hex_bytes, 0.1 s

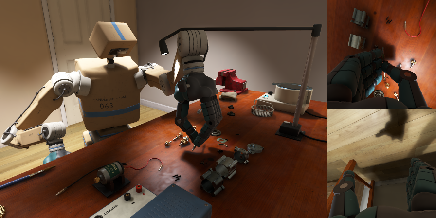R -406 614 691, 21 90 -39, 87 0 48, 156, tips 0 -96 181, 43 93 184, 14 93 184, -14 93 184, -43 93 184. L 104 276 555, 9 96 -25, -90 19 40, 0, tips 0 11 179, 43 -9 183, 14 -9 183, -14 -9 183, -43 -9 183. Camera 1094, 0 33 94, 100 0 0

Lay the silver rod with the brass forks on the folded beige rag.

8008008008008008000008008008008008008008008008008008008008008008008058037FC7FE80E7FCFFF800800800800800800800800800800800800800800800
